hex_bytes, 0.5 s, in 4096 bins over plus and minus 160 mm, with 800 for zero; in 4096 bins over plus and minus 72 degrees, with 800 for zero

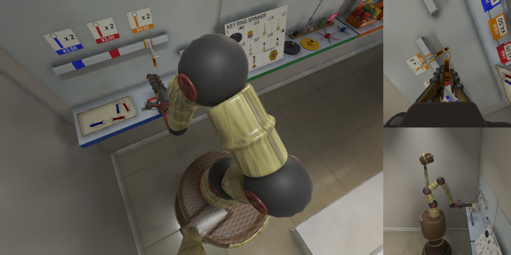R -179 608 556, -45 5 89, -38 89 -24, 11. Base. Camera 825, 0 89 45, 100 0 0

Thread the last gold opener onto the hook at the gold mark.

8327B17DD82D7FF80EFEF800800800
